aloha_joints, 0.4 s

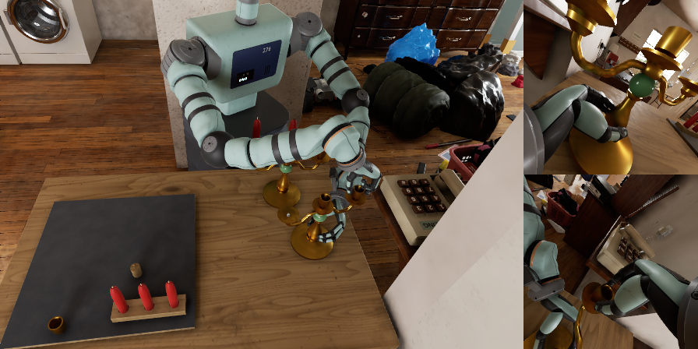R joints 72 28 -31 74 91 -94 20, 614 -50 187, 2 1 -100, 62 79 2, 20, tips 12 16 105, 13 60 106, 5 38 58. L joints 69 18 -79 57 31 12 114, 585 -137 51, -14 -95 -26, -99 15 1, 32, tips 13 -15 105, 18 -59 105, 4 -60 105. Torso joints 257. Base. Camera 884 -623 790, -53 47 -71, 61 79 7
[1.203, 0.320, -1.373, 0.990, 0.535, 0.209, 1.990, 0.39, 0.013, -0.015, 0.105, 0.018, -0.059, 0.105, 0.004, -0.060, 0.105, 1.261, 0.491, -0.537, 1.288, 1.594, -1.646, 0.349, 0.25, 0.012, 0.016, 0.105, 0.013, 0.060, 0.106, 0.005, 0.038, 0.058, 0.257, 0.000, 0.000, 0.000]

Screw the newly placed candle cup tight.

[1.203, 0.320, -1.373, 0.990, 0.534, 0.209, 1.990, 0.21, 0.014, -0.036, 0.100, 0.017, -0.047, 0.102, 0.004, -0.052, 0.103, 1.262, 0.491, -0.538, 1.288, 1.593, -1.646, 0.349, 0.08, -0.001, 0.027, 0.105, 0.027, 0.050, 0.106, 0.005, 0.038, 0.057, 0.257, 0.000, 0.000, 0.000]
